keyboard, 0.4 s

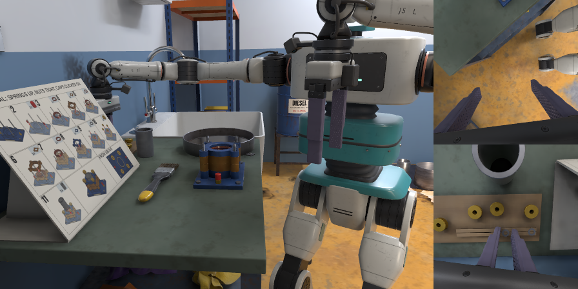R -371 302 1070, 0 100 0, -27 0 -96, 23. L 206 187 619, 0 100 0, 60 0 80, 106. Base. Camera 331, -1 27 96, 100 2 0

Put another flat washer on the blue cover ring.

R> a1 e1 x23
